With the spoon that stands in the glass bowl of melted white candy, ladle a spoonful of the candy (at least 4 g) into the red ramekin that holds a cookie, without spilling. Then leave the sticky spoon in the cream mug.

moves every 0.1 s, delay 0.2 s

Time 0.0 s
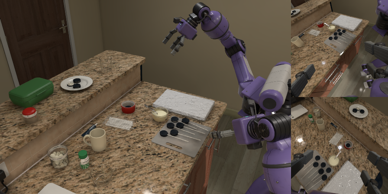C530 R527617576439579492491503600128e623626602 L572643438479564574595497530128e610670347

hold
R497504501500501500500
R493510502500502499500
R486521504500504498500
R477533507500506498500
R470542509500508498500
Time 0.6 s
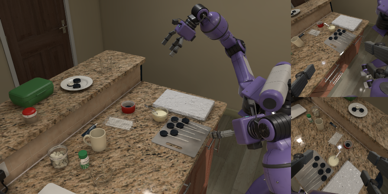C530 R525620577440579493493503600128e623626602 L572643438479564574596497530128e610670347

R468546510500509497500
R467547510500510497500e485503500
R467547510500510498500e481504500
R467547510500510498500
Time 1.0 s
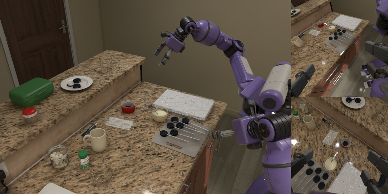C530 R512639581443582501505503600128e621626602 L572643438479564574595497530128e610670347

R467548511500510497500
R466548511500510497500
R466548510500510498500
R467548510501510498500
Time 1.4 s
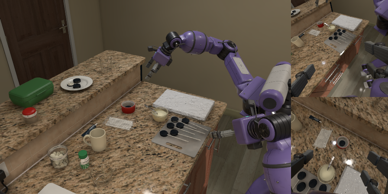C530 R498659585448585508520503598128e611628602 L572643438479564574595497530128e610670347

R467547510501510497500
R468546510500509497500
R469544509500509498500
R475535507501507499500
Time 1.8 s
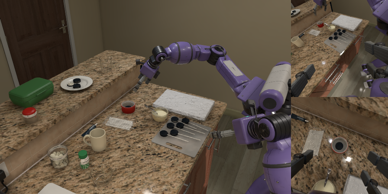C530 R484680589454587515534501594128e596634600 L572643438479564574595497530128e610670347

R483523505501505500500
R491511503500503500500
hold
R500500500
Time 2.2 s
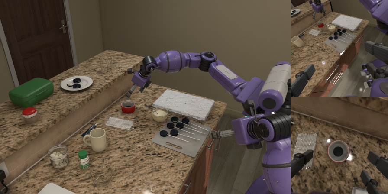C530 R474694592457588520542500591128e584642596 L572643438479564574595497530128e610670347

hold
R500500500500500500490
R498503501
R497509501
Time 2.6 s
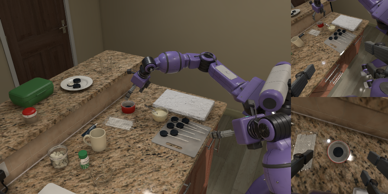C530 R474694592457588520543500590128e583643596 L572643438479564574595497530128e610670347

R494519503
R490529505501500501500
R489534506
R490533506
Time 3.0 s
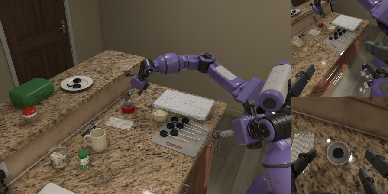C530 R472700593457588520543500590118e581644596 L572643438479564574596497530128e610670347

R491527505
R492521504e492507496
R495516502
R497510501
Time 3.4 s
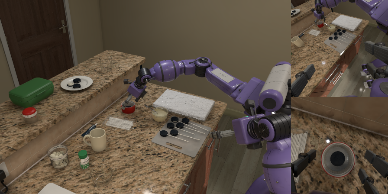C530 R467713596457588520543500590118e578650594 L572643438479564574595497530128e610670347

R499505501
R499502501
hold
hold
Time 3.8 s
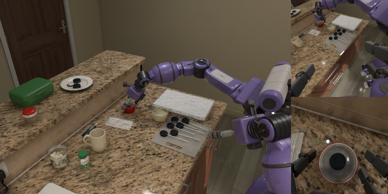C530 R466717596457588520543500590118e576651593 L572643438479564574595497530128e610670347

R500500500500500500461
hold
hold
hold
hold
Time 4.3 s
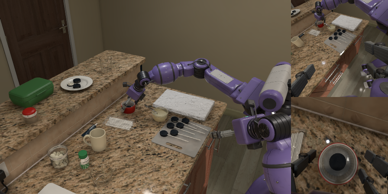C530 R466717596457588520543500590115e576652593 L572643438479564574595497530128e610670347

hold
hold
hold
R501497500
R502493499
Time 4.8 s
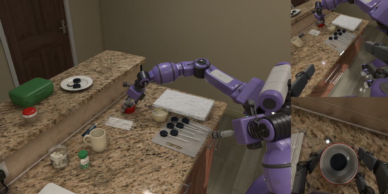C530 R466717596457588521543500590087e576652593 L572643438479564574596497530128e610670347

R505487497499500499500
R511484494
R522488488
R531496483
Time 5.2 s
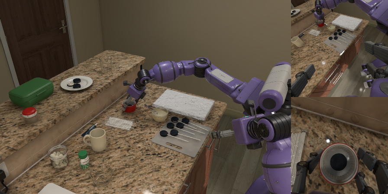C530 R468714595458588520543500590087e577650594 L572643438479564574596497529128e610670347

R535505482
R534511482
R530512484
R525509487
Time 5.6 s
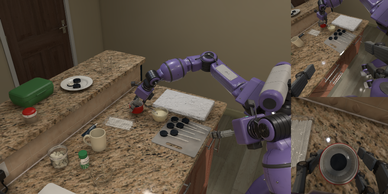C530 R481713589457588520543500590087e586643598 L572643438479564574596497529128e610670347

R520505490
R514502492
R510501494
R509501495
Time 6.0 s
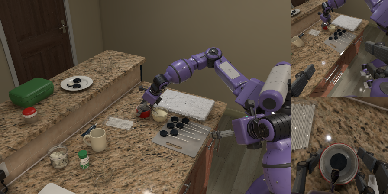C530 R491717583457588520543500590087e592638599 L572643438479564574596497529128e610670347

R507500497
R505500498
hold
hold
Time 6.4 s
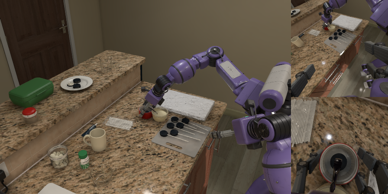C530 R494717581458588520543500590087e594636600 L572643438479564574596497529128e610670347

hold
R500500500500500500525
hold
hold
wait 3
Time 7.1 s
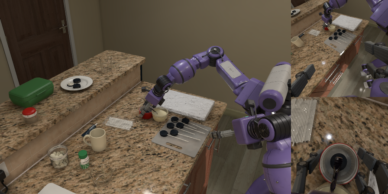C530 R495717581458588520543500590088e595636600 L572643438479564574596497530128e610670347

hold
hold
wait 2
R501495499
R503488498
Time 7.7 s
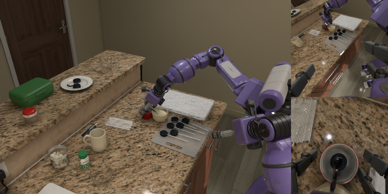C530 R495717581458588520543500590112e595636600 L572643438479564574595497530128e610670347

R505478498
R507470497499500499516
R507468496497500494500
R506470495496500490500
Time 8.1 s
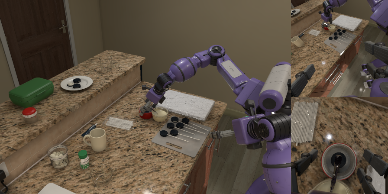C530 R496712581457588520543500590112e597634600 L572643438479564574596497529128e610670347

R504474495494500487500
R504475496492500485500
R504477496492500484500
R504479495493500484500
